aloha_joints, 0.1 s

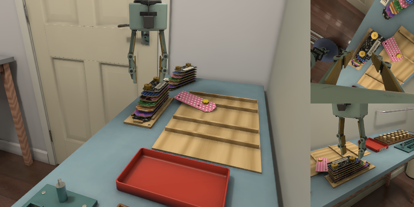R joints -49 31 108 0 41 114, 498 539 1047, 0 0 -100, 90 43 0, 80. Torso joints 145. Camera 808 -215 1302, -32 86 -41, 94 35 1
[-0.857, 0.536, 1.886, -0.003, 0.723, 1.989, 0.46, 0.145]

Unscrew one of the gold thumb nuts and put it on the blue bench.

[-0.858, 0.538, 1.889, -0.002, 0.717, 2.311, 0.46, 0.145]
